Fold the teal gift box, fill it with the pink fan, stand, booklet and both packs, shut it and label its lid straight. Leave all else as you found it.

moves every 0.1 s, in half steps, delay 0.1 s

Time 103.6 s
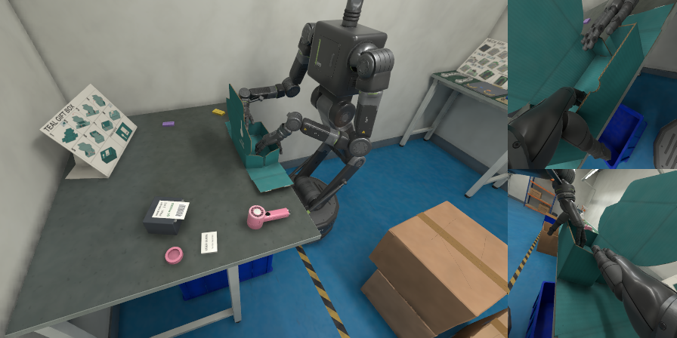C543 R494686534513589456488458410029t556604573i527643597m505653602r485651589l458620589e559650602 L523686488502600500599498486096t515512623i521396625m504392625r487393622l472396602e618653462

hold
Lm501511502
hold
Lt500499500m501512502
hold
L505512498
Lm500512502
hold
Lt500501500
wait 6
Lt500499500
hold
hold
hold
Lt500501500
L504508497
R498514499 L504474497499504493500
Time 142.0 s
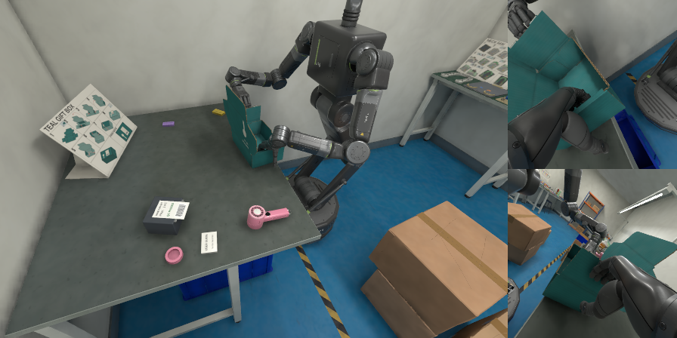C543 R493657536517589458534455418049t515515625i521579626m504579625r487579621l473584610e539642607 L522686473501600494538495408085t515503625i521403625m504403625r488403621l473404607e603643436

R525516466t501511498i500494499m500498499
R521524466500498500500t501518497i500491499m500495499
R517530468513500506500t500498500i501502500m499500500
R513534473530500512500i501506501m500502501
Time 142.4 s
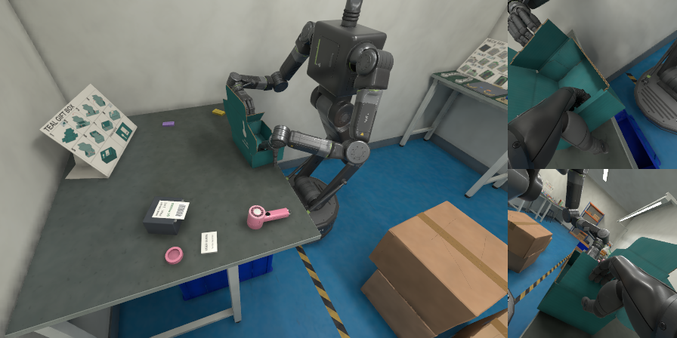C543 R498660529520588456536452420029t516528623i520570625m504574624r487578621l473580610e541644604 L522686473501600494538495408085t515503625i521403625m504403625r488403621l473404607e603643436

R509532478549498513500i501509501
R505532480562496510500m500502501 L505510498
R502534483560496509500i500502500m500502501 L504490502496492494500
R502536487549498508500i500499500 L501470507496486494500
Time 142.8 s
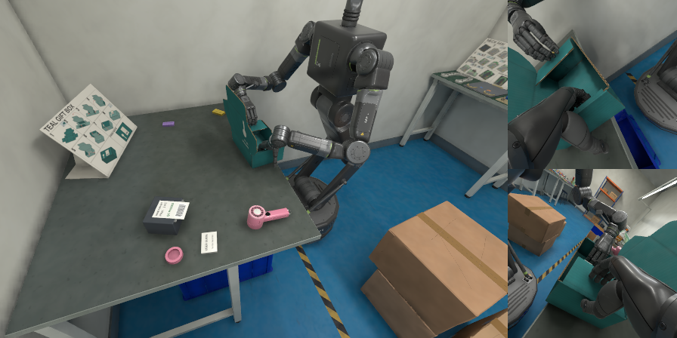C543 R499667526514599489541485410045t515517624i521579626m504576625r487578621l473580610e533641600 L523686472501600494538494408086t515503625i521403625m504402625r488403621l473404607e603644436

R501522494530500508500i500498500 L498468508496488498500
R502510501 Lm499500500
R501502503502500501500 L501496503m498500499
hold
